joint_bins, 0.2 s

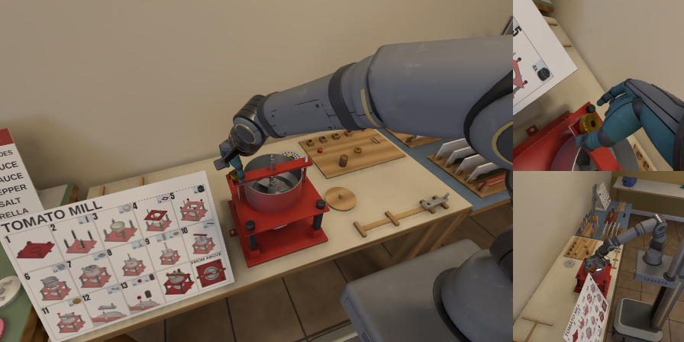R joints -73 29 -40 98 5 25 24, 473 316 1013, 0 0 -100, 97 26 0, 38, tips 13 5 105, 12 74 105, 5 36 62. Torso joints 589. Base. Camera 41 370 1409, 71 -18 -68, -30 -95 -6

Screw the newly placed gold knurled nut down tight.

135 138 134 112 132 134 127 120 128 128 128 128 128 128 128 128 128 128 128 128 128
